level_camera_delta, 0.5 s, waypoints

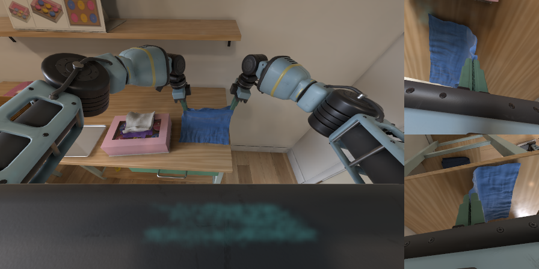R 149 438 514, -22 98 1, -1 1 -100, 2. L -83 441 512, 12 99 -1, 0 1 100, 2. Base. Head 0 52. Camera 573, 0 79 62, 100 0 0

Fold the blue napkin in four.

R500502503500500500499 L499502503500500500498 B500500500 E500500
